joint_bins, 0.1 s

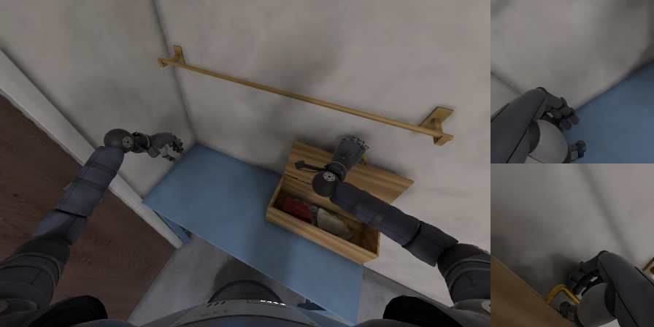R joints 25 45 -53 107 -40 -91 80, 565 -368 339, 47 -62 -63, 59 -30 75, 18, tips 15 31 124, 21 64 125, 4 64 125, -12 65 122, -28 66 109. L joints 26 39 -21 89 59 -58 -13, 603 274 278, 9 -14 -99, -88 45 -14, 24, tips 15 -27 124, 21 -66 125, 4 -66 126, -13 -66 122, -28 -69 109. Torso joints 892. Base. Head 0 52. Camera 125 1 836, 61 0 -79, 0 -100 0

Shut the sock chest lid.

128 128 128 128 128 128 128 53 128 128 128 128 128 128 128 128 128 128 128 128 128 128 128 128 128 128 128 128 128 128 65 128 128 128 128 128 128 128 128 128 128 128 128 128 128 128 128 128 128 128 128 128
